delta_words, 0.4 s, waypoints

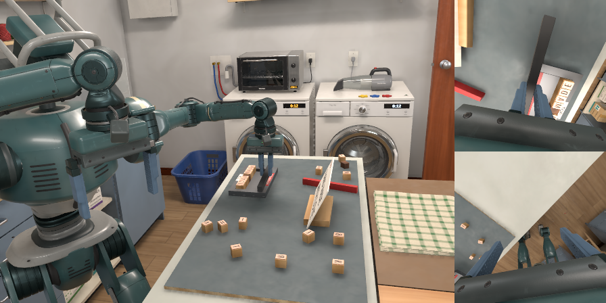R -194 282 617, 0 100 0, -77 0 -64, 110. L 92 513 1251, -1 100 -1, -97 -1 25, 15. Base. Camera 1456, -2 33 94, 100 7 0

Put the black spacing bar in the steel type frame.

R right 0 L left 24 down 12 away 86 cw 2 close 6 B500500500
